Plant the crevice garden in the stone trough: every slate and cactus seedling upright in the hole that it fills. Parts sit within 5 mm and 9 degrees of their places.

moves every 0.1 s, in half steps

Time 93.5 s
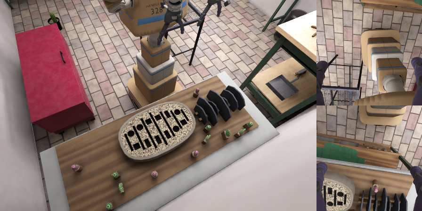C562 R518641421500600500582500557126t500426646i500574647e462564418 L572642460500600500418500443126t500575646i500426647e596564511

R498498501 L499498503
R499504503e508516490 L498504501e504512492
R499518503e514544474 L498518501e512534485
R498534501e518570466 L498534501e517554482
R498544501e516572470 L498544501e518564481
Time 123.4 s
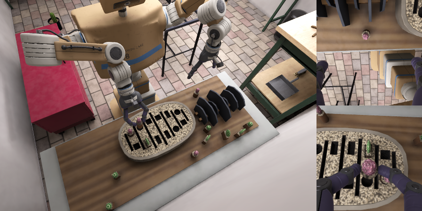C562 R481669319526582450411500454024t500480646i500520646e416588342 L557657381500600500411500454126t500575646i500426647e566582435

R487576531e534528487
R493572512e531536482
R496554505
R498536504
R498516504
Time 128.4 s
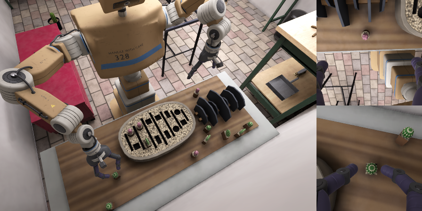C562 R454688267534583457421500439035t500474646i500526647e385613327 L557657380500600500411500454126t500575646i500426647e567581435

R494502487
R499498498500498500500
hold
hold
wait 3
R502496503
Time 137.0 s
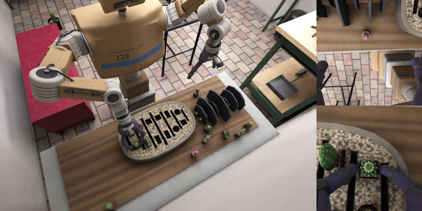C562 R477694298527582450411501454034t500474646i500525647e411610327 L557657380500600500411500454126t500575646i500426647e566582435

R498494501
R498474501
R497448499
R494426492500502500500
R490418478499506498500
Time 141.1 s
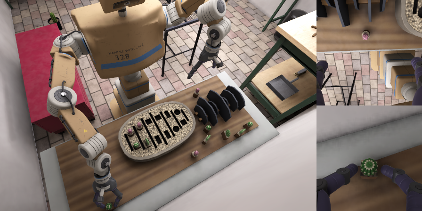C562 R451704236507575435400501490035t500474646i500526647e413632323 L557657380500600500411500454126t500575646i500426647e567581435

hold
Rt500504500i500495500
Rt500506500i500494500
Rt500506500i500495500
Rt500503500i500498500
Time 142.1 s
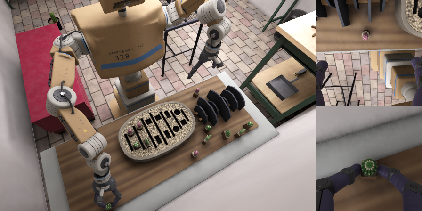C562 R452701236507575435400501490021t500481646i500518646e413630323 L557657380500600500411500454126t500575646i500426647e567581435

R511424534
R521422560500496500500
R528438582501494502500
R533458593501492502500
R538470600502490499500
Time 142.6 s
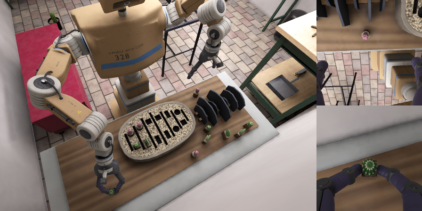C562 R458685252510575434401500486019t500482646i500518647e406617324 L557657380500600500411500454126t500575646i500426647e567581435

R540474603502490499500
R540474603501490502500
R540474603501488502500
R542476602503488501500e527462518
R541476605503488501500e539450527
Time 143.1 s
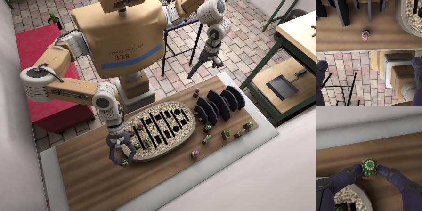C562 R468679276516575436403501476019t500482646i500518647e407608327 L557657380500600500411500454126t500575646i500426647e566582435

R540476606503488501500e545444535
R540476606503488501500e548442543
R541476605501488502500e552444549
R540476603501488502500e553448554
R541476605503490501500e552450559
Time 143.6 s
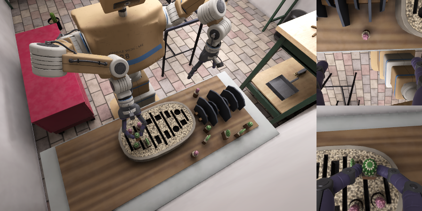C562 R480672304523575438406500465019t500482646i500518646e420592339 L557657380500600500411500454126t500575646i500426647e566582435

R539482601502490499500e551464555
R536504596500490500500e557484546
R534528590501490502500e565492550
R521552560503492501500e558510533
R508566530502494499500e548530507
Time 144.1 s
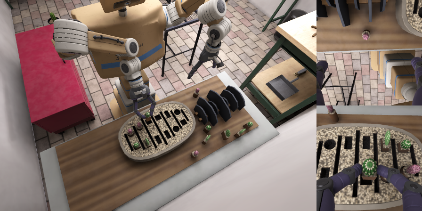C562 R491676330529575441410500456019t500482646i500518646e436587353 L557657381500600500411500454126t500575646i500426647e566581435

R501560512502494499500
R497542502
R497522502
hold
hold
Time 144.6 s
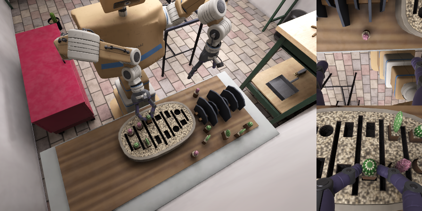C562 R491687331530576442411501454019t500482646i500518646e441593352 L557657380500600500411500454126t500575646i500426647e567581435

hold
hold
hold
R497498499
R496498498
hold
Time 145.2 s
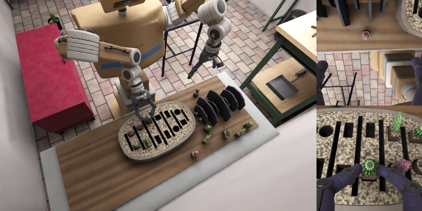C562 R491687331530576442411501454019t500482646i500518646e441593351 L557657380500600500411500454126t500575646i500426647e566581435

hold
hold
R497498502498500501500
R494502502
R494508502
R497512502
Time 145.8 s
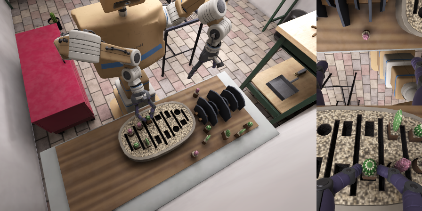C562 R490688331530575442411500454019t500482646i500518646e442594352 L557657380500600500411500454126t500575646i500426647e567581435

R498520501
R498526501
R496526501
R497520502
R497510502
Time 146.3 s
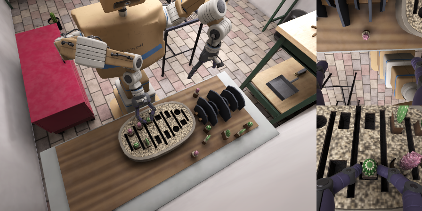C562 R491695331530575442411500454019t500482646i500518646e445599351 L557657380500600500411500454126t500575646i500426647e566581435

hold
hold
Rt500503499i500496499 L498516501492488496500t500495500i500506500
R498492501t500501500i500499500 L500534500486478490500t500488500i500512500
R498470501t500499500i500501500 L501538502482472488500t500488500i500511500
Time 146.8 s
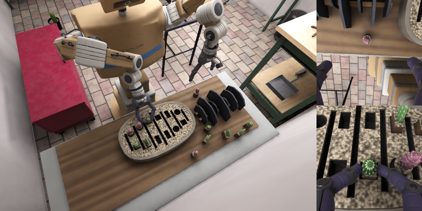C562 R491694331530575442411500454020t500482646i500518647e445599351 L558662380505600494417501444114t500566646i500435647e570583436

R496442501501500502500t500497500i500503500 L499534503481472486500t500490500i500511500
R484418498505500504500t500495500i500505500 L496530501481472486500t500493500i500511500
R469404494511500505500 L497530499483472485500t500495500i500511500
R447414490517500508500t500497500e395444484 L497528499484472484500t500495500i500511500
R428426486523500513500e380456479 L498530501486470483500t500494500i500511500
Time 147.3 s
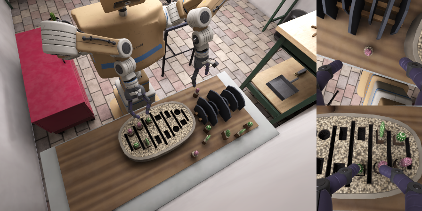C562 R483673329526582449411500454030t500476646i500523647e427585349 L558671380522596482434500424087t500555646i500451647e572586435

R411444482527500515500e377478474 L498530501486470483500t500493500i500511500
R401458482529500514500e380494475 L500530500486472483500t500492500i500511500
R400470480529500514500e393502480 L497530499488472482500t500492500i500512500
R400472480527502515500 L497532499489472481500t500492500i500511500e442496435
R408476482523502513500 L500536500491470479500t500492500i500505500e430498431
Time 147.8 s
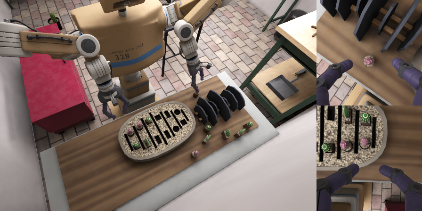C562 R459664325516594469411500454031t500476646i500524647e396582345 L559680379541589480455500411061t500544646i500466647e562586422

R423480486517500511500 L500536500492472481500t500492500i500504500e433512432
R443484490510500508500 L500534500493480486500t500493500i500501500e454522442
R462488494505500504500 L503530501494488492500t500494499i500512498e474526457
R483494499 L504518502t500496500i500501500
Lt500494499i500506498
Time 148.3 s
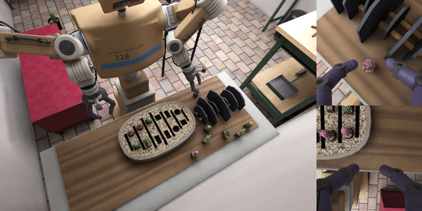C562 R445661322512597478411500453031t500476646i500524647e384584345 L560688379553583483470500405042t500533646i500474646e551590409

L499498503500500500500t500497500i500495500
hold
hold
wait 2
R502496503
R503496505
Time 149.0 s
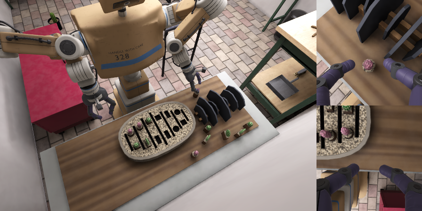C562 R445661322511597478411500454031t500476646i500524647e384584345 L560688379553583483470500405044t500530646i500470646e551590409

hold
hold
hold
L503520505
L504544507
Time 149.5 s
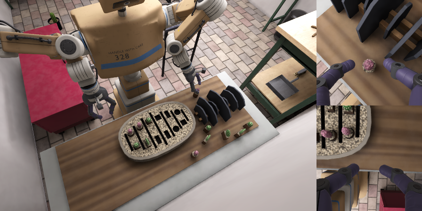C562 R446661323511597478411500454031t500476646i500524647e384584345 L560691379553583483470500405044t500530646i500470646e551591408

L502558506
L499556503
L499542503
L499524503
L499510503
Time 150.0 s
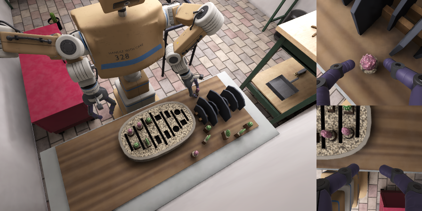C562 R446661323511597478411500454031t500476646i500524647e384584345 L560703379553583483470500405044t500530646i500470646e551601401

hold
hold
Lt500495500i500504500
hold
Lt500495500i500504500
Lt500495500i500504500
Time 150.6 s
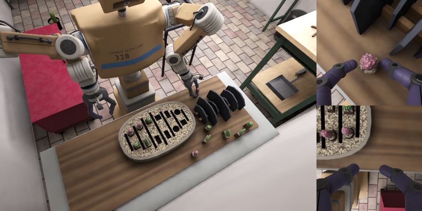C562 R446661323511597478411500454031t500476646i500524647e384584345 L560703379553583483470500405034t500525646i500474646e551602401

Lt500495500i500504500
Lt500495500i500504500
Lt500495500i500504500
Lt500499500i500499500
Lt500497499i500505499
Lt500498499
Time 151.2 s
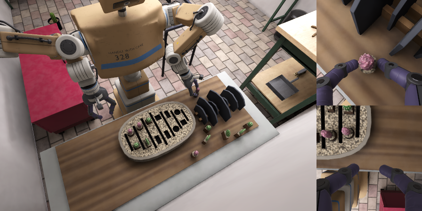C562 R446661323511597478411500454031t500476646i500524647e384584345 L560703379553583483470500405027t500520646i500476646e551602401

L499494503t500497499i500506499
L499470503
L496444498500502500500t500496499
L479430480500510500500e487448531
L464432464500520500500e476452526
